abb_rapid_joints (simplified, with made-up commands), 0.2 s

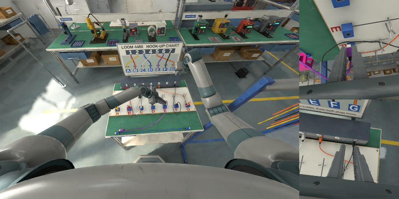R joints 43 19 -24 95 24 -98 22, 762 -230 1062, 50 3 -87, 6 -100 0, 19. L joints 45 16 -67 83 72 -52 141, 592 -120 896, 4 -70 -71, 100 5 1, 13. Torso joints 880. Base. Head 0 54. Camera 130 -1 1595, 58 0 -82, 0 -100 0
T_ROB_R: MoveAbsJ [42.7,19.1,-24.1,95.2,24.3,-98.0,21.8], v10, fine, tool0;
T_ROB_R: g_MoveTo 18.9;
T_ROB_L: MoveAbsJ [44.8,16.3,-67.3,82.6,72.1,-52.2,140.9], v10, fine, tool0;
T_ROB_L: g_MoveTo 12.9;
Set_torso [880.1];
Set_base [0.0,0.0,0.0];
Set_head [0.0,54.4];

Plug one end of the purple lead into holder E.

T_ROB_L: MoveAbsJ [44.4,16.1,-67.1,81.7,72.2,-51.9,141.1], v30, fine, tool0;
T_ROB_L: g_MoveTo 0.0;
Set_head [-0.1,54.4];
